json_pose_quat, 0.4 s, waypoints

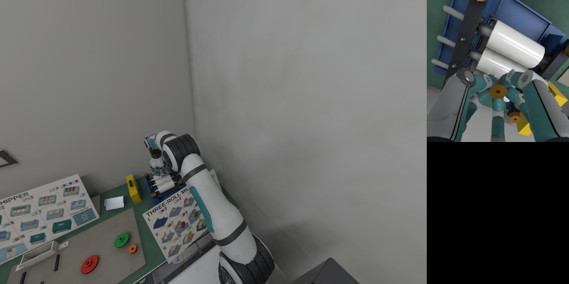R 725 73 182, 0 1 -100, 45 89 1, 19, tips 0 -18 145, 17 -5 146, 11 15 146, -10 14 146, -16 -6 146. Base. Camera 16 139 905, 67 -44 -60, -55 -83 0
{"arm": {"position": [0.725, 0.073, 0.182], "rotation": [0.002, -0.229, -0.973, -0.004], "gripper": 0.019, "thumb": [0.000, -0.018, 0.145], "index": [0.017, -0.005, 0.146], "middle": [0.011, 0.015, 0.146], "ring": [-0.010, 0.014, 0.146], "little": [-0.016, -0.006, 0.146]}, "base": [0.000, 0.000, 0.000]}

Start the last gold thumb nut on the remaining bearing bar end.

{"arm": {"position": [0.791, 0.013, 0.172], "rotation": [-0.002, -0.091, -0.996, -0.002], "gripper": 0.005, "thumb": [0.000, -0.007, 0.139], "index": [0.001, -0.001, 0.136], "middle": [-0.001, -0.001, 0.135], "ring": [-0.001, 0.002, 0.137], "little": [0.000, 0.002, 0.136]}}
